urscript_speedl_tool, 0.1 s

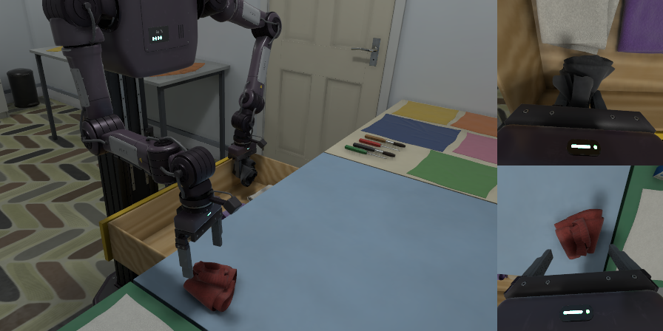R -87 561 692, 7 100 -5, -43 -2 -90, 110. L -11 713 1371, 0 100 0, -65 0 -76, 32. Base. Camera 1425, 1 45 90, 100 -2 0

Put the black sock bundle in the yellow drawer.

speedl(in_tool([0.000, 0.000, 0.000, 0.00, 0.00, 0.00]), a=5) # right
rq_move(0) # right
speedl(in_tool([-0.006, -0.006, 0.028, 0.00, 0.00, 0.00]), a=5) # left
rq_move(182) # left
set_base([0.000, 0.000, 0.00])
